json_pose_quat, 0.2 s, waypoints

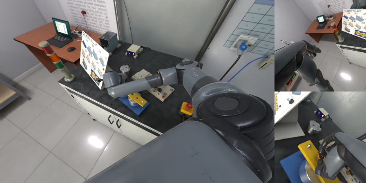R 575 -158 105, 5 -5 -100, 69 -72 7, 5, tips 17 31 107, 25 60 109, 6 45 63, -13 42 57. L 429 392 552, 0 0 -100, -100 0 0, 96, tips 17 13 122, 29 -106 123, 6 -107 125, -18 -107 121. Base. Head -28 54. Camera 114 -34 671, 51 -28 -81, -48 -88 0
{"right": {"position": [0.575, -0.158, 0.105], "rotation": [0.031, 0.926, 0.376, 0.015], "gripper": 0.005, "thumb": [0.017, 0.031, 0.107], "index": [0.025, 0.060, 0.109], "middle": [0.006, 0.045, 0.063], "ring": [-0.013, 0.042, 0.057]}, "left": {"position": [0.429, 0.392, 0.552], "rotation": [0.000, 0.707, -0.707, 0.000], "gripper": 0.096, "thumb": [0.017, 0.013, 0.122], "index": [0.029, -0.106, 0.123], "middle": [0.006, -0.107, 0.125], "ring": [-0.018, -0.107, 0.121]}, "base": [0.000, 0.000, 0.000], "head": [-0.495, 0.947]}

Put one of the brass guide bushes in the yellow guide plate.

{"right": {"position": [0.575, -0.158, 0.099], "gripper": 0.000, "thumb": [0.019, 0.038, 0.103], "index": [0.024, 0.052, 0.104], "ring": [-0.013, 0.041, 0.057]}, "left": {"position": [0.429, 0.391, 0.552]}}
